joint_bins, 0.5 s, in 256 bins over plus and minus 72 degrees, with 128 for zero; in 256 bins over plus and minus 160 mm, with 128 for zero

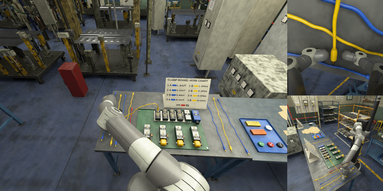R joints -37 88 -37 51 39 68 149, 695 285 5, -7 13 -99, -99 -15 5, 27, tips 0 -26 158, 30 124 157, 0 24 160, -30 120 161. Torso joints 983. Base. Head -13 45. Camera 19 139 995, 69 -16 -71, -22 -97 0

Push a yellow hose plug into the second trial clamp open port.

128 128 128 128 128 128 128 29 128 131 128 128 128 128 128 124 128 128 128 127 128 128 128 128 128 128
